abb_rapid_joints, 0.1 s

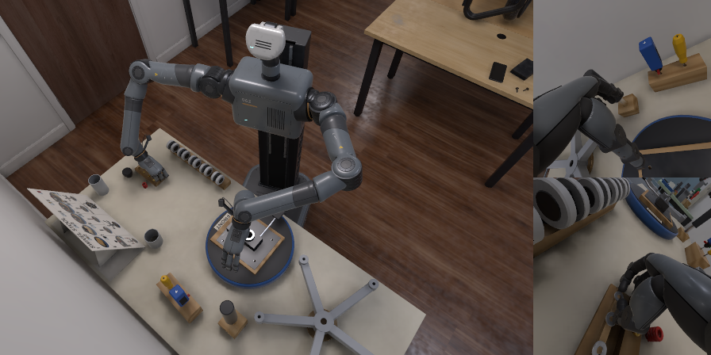R joints 13 94 -67 89 158 -43 -123, 285 -485 17, 0 0 -100, 33 94 0, 3, tips 17 31 107, 25 58 109, 6 44 71, -13 40 63. L joints 85 51 -84 93 -121 62 -109, 604 47 254, 0 0 -100, -100 0 0, 96, tips 17 13 122, 29 -106 123, 6 -107 125, -18 -107 121. Torso joints 612. Base. Camera 1021 329 1516, -50 -18 -84, -33 94 -1
T_ROB_R: MoveAbsJ [13.3,94.1,-66.5,88.5,157.9,-43.2,-122.6], vmax, fine, tool0;
T_ROB_R: g_MoveTo 3.2;
T_ROB_R: Set_thumb [17.3,31.3,107.4];
T_ROB_R: Set_index [24.9,58.1,109.0];
T_ROB_R: Set_middle [5.6,43.9,71.0];
T_ROB_R: Set_ring [-13.2,40.3,62.9];
T_ROB_L: MoveAbsJ [84.6,50.7,-84.4,93.2,-121.1,61.9,-108.6], vmax, fine, tool0;
T_ROB_L: g_MoveTo 96.0;
T_ROB_L: Set_thumb [16.9,12.6,122.0];
T_ROB_L: Set_index [29.1,-106.0,123.5];
T_ROB_L: Set_middle [5.6,-106.9,124.6];
T_ROB_L: Set_ring [-18.0,-107.0,121.0];
Set_torso [611.6];
Set_base [0.0,0.0,0.0];

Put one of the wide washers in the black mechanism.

T_ROB_R: MoveAbsJ [13.2,93.9,-66.5,88.4,157.9,-43.2,-122.7], vmax, fine, tool0;
T_ROB_R: g_MoveTo 0.6;
T_ROB_R: Set_thumb [17.5,35.2,106.3];
T_ROB_R: Set_index [25.0,54.3,107.5];
T_ROB_R: Set_middle [5.6,43.9,68.0];
T_ROB_R: Set_ring [-13.2,40.3,59.9];
T_ROB_L: MoveAbsJ [84.6,50.6,-84.4,93.1,-121.1,61.9,-108.7], vmax, fine, tool0;
